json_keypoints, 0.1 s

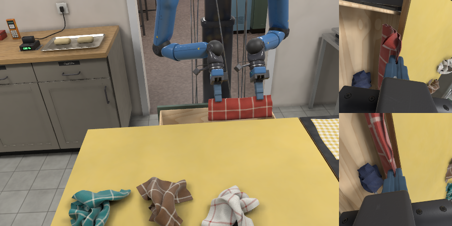R 351 -54 871, 61 0 -79, 79 0 61, 3. L 349 124 868, 61 0 -79, 79 -1 61, 3. Base. Camera 1492 -210 1547, -84 -4 -54, -1 100 -7
{"right": {"points": [277.1, -54.3, 965.6, 341.3, -53.9, 863.5, 359.8, -54.0, 877.8]}, "left": {"points": [275.6, 123.6, 963.0, 358.0, 124.0, 875.0, 339.8, 124.2, 861.0]}, "base": [0.0, 0.0, 0.000]}

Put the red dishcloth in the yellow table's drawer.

{"right": {"points": [278.9, -54.3, 943.1, 340.8, -53.9, 839.8, 357.1, -53.9, 851.5]}, "left": {"points": [277.4, 124.6, 941.5, 355.4, 125.0, 849.8, 339.2, 125.2, 838.2]}, "base": [0.1, 0.0, 0.000]}
